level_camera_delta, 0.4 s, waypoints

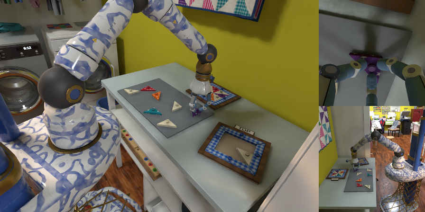R 189 486 693, 0 100 1, 30 0 -95, 20, tips 0 -18 146, 16 9 146, -16 9 146. Base. Camera 520, 2 57 82, 100 -4 0

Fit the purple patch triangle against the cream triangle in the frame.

R500501500499500499495t500504500i497498500m503498500 B500500500
